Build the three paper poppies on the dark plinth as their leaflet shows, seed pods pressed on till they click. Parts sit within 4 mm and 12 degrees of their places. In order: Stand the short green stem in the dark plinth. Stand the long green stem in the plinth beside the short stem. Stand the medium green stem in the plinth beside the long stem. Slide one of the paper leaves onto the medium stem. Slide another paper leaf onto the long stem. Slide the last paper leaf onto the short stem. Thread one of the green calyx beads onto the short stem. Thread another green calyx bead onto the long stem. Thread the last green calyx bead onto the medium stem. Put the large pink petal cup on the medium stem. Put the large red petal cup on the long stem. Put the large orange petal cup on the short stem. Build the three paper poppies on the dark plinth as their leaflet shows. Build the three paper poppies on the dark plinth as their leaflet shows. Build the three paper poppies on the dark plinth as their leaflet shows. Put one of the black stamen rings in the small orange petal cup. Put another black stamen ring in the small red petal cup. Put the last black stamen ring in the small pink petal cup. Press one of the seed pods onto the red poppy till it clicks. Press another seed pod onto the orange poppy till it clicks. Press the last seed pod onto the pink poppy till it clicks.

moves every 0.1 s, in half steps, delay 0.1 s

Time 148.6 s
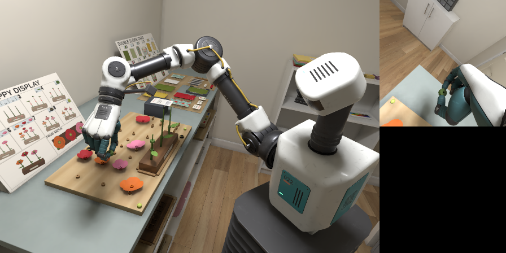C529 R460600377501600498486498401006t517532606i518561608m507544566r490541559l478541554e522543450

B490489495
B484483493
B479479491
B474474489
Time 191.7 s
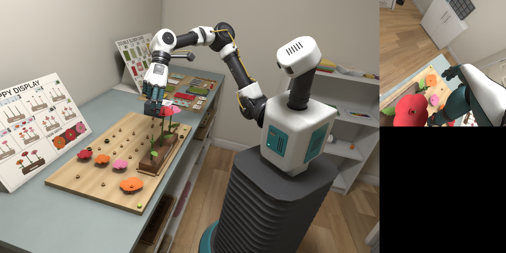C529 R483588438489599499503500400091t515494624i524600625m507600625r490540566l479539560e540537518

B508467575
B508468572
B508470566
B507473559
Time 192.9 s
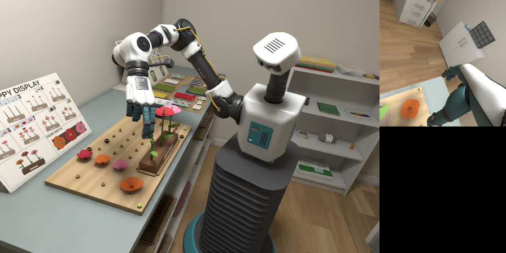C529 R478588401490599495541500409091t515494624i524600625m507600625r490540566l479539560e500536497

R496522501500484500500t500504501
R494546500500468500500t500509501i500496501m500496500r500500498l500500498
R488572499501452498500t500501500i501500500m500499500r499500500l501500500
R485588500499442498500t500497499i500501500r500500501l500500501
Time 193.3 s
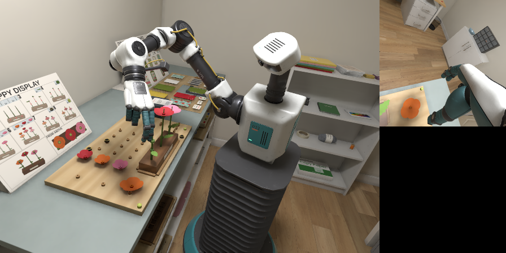C529 R477593401491599494551500414085t515498625i524598625m506598625r490540566l479539559e497539495

R483596501499436498500r500500501l500500501
R485596502496436499500
R485600502496434499500
R487602502496432499500
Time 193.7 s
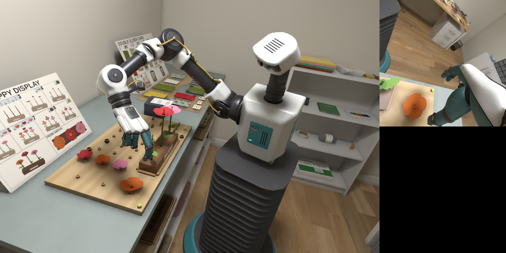C529 R473613401496599490582498443088t515495624i524599625m506598625r490540566l479539560e488546484

R487598502496436499500
R489588501494444498500
R496568501496460499500
R499548502498476501500
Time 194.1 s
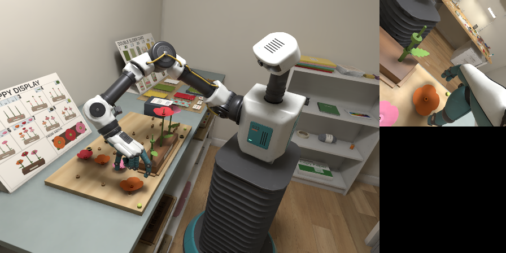C529 R470634401503599487599495485088t515495624i524599625m506598625r490540566l479539560e483554467

R501522502
R502504501499496502500
R504496501
R504496501500500500500
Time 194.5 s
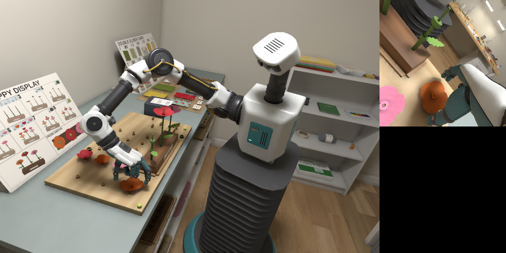C529 R469641401504599486600495497088t515495624i524599625m506598625r490540566l479539560e482558463

R502500501
R502510501
R501522502
R503524503
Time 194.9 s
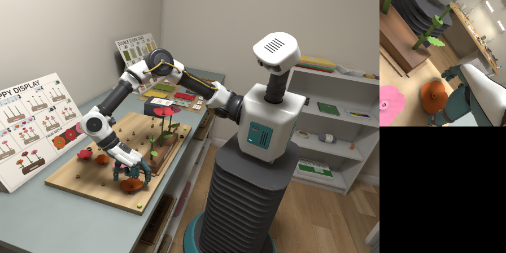C529 R470642401504599486600495497088t515495624i524599625m506598625r490540566l479539560e482558462

R503518503
R504506501
R504500501500500500500
hold
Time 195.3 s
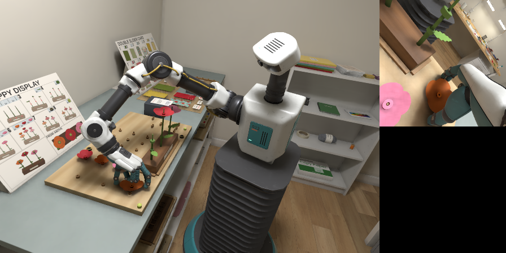C529 R469646402504599486600495497088t515495624i524599625m506598625r490540566l479539560e481560461

R502496501
Rt500506500i500495500m500495500
hold
Rt500505500i500496500m500495500
Rt500503500i500499500m500499500
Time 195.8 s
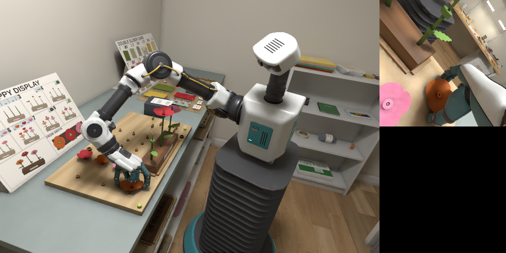C529 R469646402505599486600495497080t515500624i524594626m506594625r490540566l479539560e481560461

Rt500504500i500498500m500498500r500500498l500500498
Rt500504500m500498500r500500497
Rt500504500i500498500m500497500r500500497l501500497
Rr500501498l501501498
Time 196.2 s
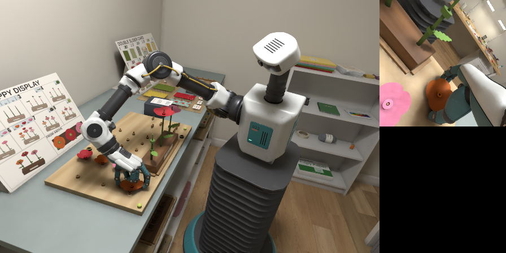C529 R469646402505599486600495497075t515503624i524593625m506593625r490540564l478539558e481560461

Rt500502500
hold
Rt500501500m500499500l500500501
Rr500500501
hold
R504492501
R504474501r500500501l500499501
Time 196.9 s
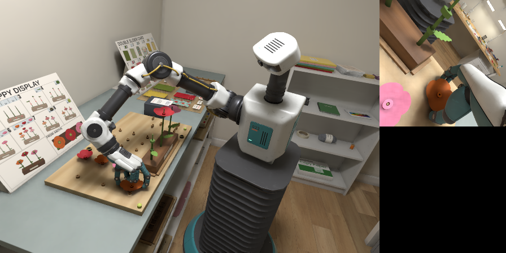C529 R469646402505599486600495497074t515503624i524592625m506592625r490541563l479540557e481560461

R503450503
R509424511502506501500
R519406522504510499500
R528396533507512498500
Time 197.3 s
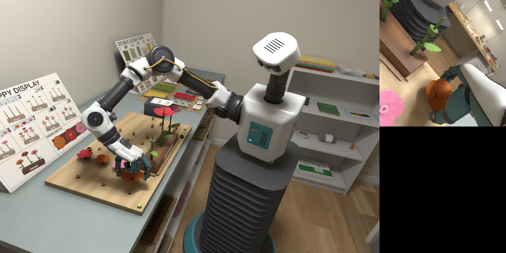C529 R470635403504599487600495494074t515503624i524592625m506592625r490541564l479539558e483556465

R532394540509514498500
R536398542510514501500
R538400542510516503500t499501500
R537412546512516503500
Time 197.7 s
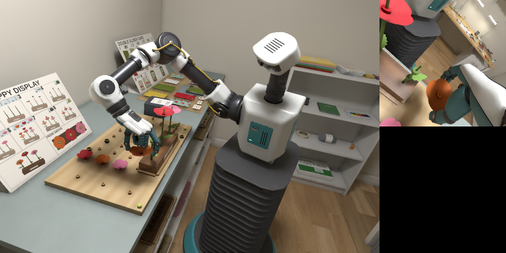C529 R477614412503600492599496484074t515503624i524592625m506592625r490541564l479539558e487547479

R532430549512516503500
R522456540510512503500
R512478524506508502500t501501501
R505492510504504499500
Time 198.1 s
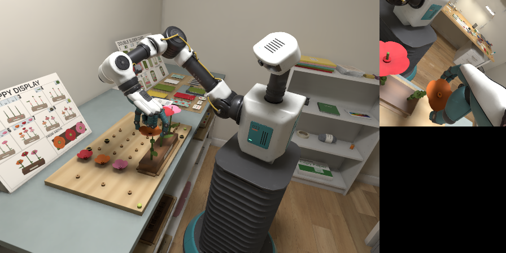C529 R482601421500600499596500474074t515503624i524592625m506592625r490541564l479539558e491544492

hold
R504496499t500501500
Rt500503500m500498500
Rt500504500i500499500r500500499l500501499
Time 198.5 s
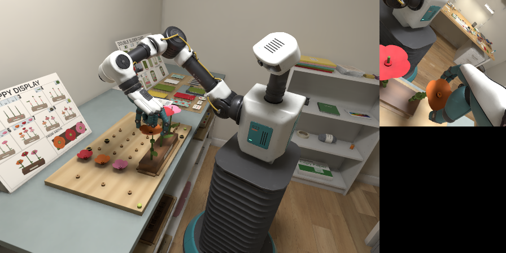C529 R482601421500600500596500472074t515503625i524592625m506592625r490541564l479539558e492544493

Rr500500498l500501498
R504502509499500502500t499501500
R506510523m500499500
R507514535501500504500r500500501l501500501
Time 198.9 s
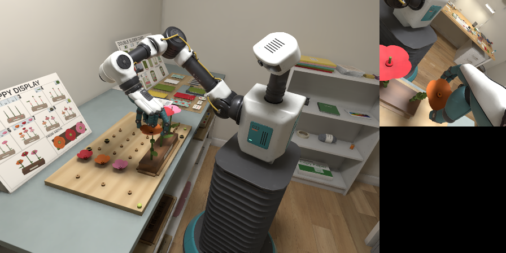C529 R482602422500600500596500473073t515504625i523591625m506592625r490541562l478540556e492544494

R506516537501498504500i500501500
R506516529t501500500
R506514514
R503510503r500500501
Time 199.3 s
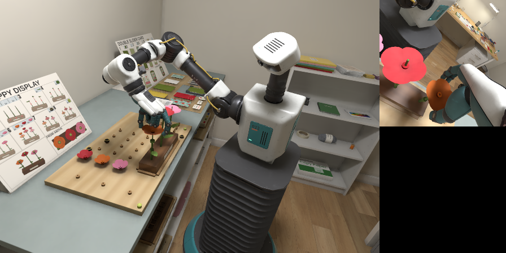C529 R483606429498600500596502473074t515503625i524592625m506592625r490541563l479540557e489550502

R502506501l500499501
R502504501t499500500
R504504501
R504502501
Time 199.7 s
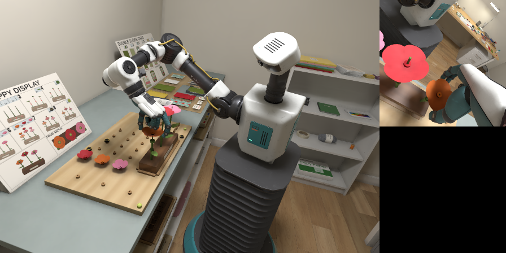C529 R483608429498600500596502473074t515503625i524592625m506592625r490541564l479539558e489552503

hold
hold
R502506501
R502516501
R504522501
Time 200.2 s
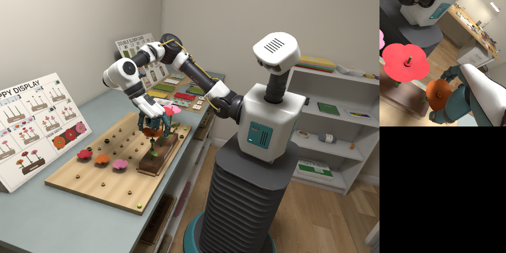C529 R483609429498600500596502473074t515503625i524592625m506592625r490541564l479539558e488552503

R504520501499500502500
R504512501
hold
hold
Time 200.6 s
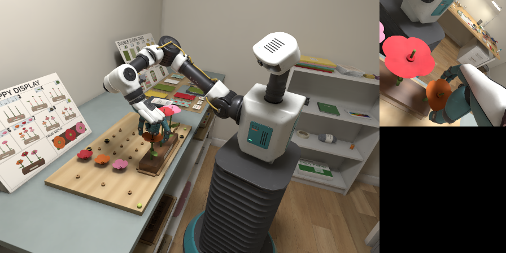C529 R483614429497600500596503473074t515503625i524592625m506592625r490541564l479539558e487555504

hold
R502496501
Rt500498500i500502500m500502500r500500501
Rt500494500i500505500m500505500l500500501
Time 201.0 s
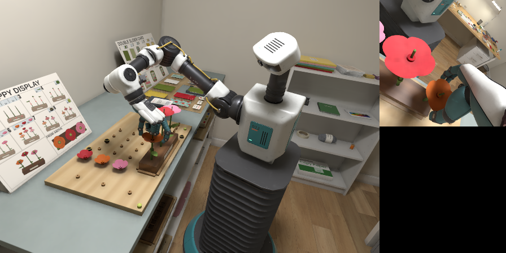C529 R483614429497600500596503473074t515503625i524592625m506592625r490541564l479539558e487555504

Rt500492500i500507500m500508500r500499501
hold
Rt500497500
hold
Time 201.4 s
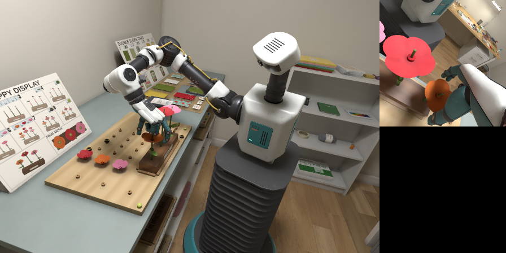C529 R483614429497600500596503473089t515495625i524599625m506599626r490540566l479539559e487555504

hold
hold
hold
R504496499
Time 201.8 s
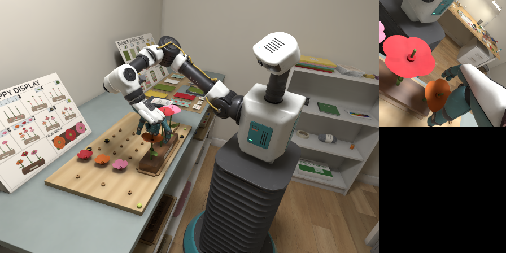C529 R483614429497600500596503473091t515494625i524600625m506600625r490540566l479539559e487555504

R504490499
R504480499
R502450499
R504428499
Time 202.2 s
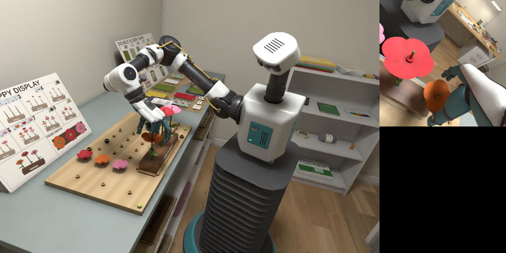C529 R483612429497600500596503473091t515494625i524600625m506600625r490540566l479539559e487554503

R504442499
hold
hold
hold
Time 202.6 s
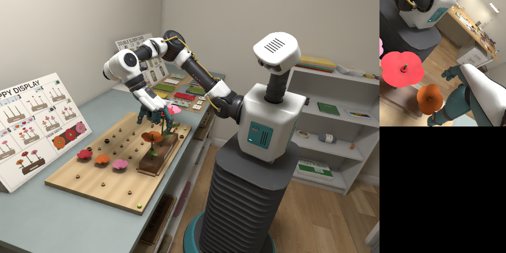C529 R483602429497600500596503473091t515494625i524600625m506600625r490540566l479539559e491549502

hold
hold
R477496500499512498500t500511500i500488500m500488500
R444500498495528496500
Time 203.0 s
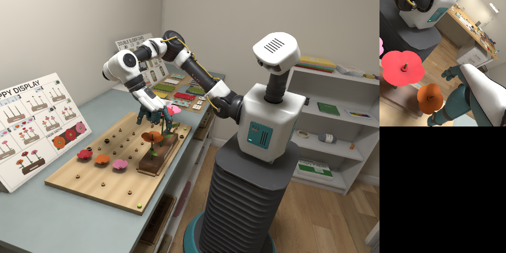C529 R483603429497600500596503473091t515494625i524600625m506600625r490540566l479539559e490549502

R411512497491544495500t500509500i500490500m500489500
R393524494489552495500t500502500
R390544493493554496500t500503500i500497500
R398564493496550499500m500499500
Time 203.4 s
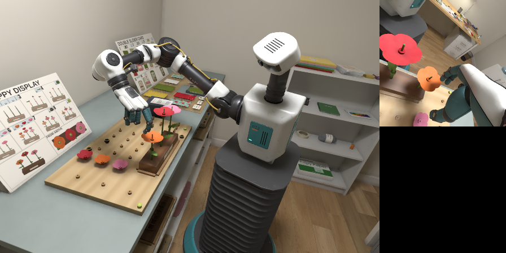C529 R466605428501600495585497448067t515505625i524587626m506587626r490540566l479539559e486558505

R409582499502544501500
R416590503504538501500t500499500m500499500
R427592506508536502500t500504500i500497500m500496499
R441586508508532502500t500501500i501500500m500500499
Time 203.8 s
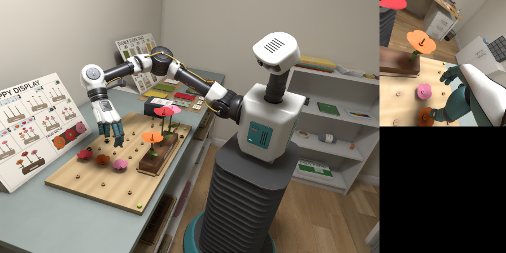C529 R446622427501600495564495423063t515507625i524585626m506586626r490540566l479539559e480567502

R463570506508522502500t500504500i500498500m500498500
R482554503506514502500t500499500i500502500m500502501
R496528501
hold
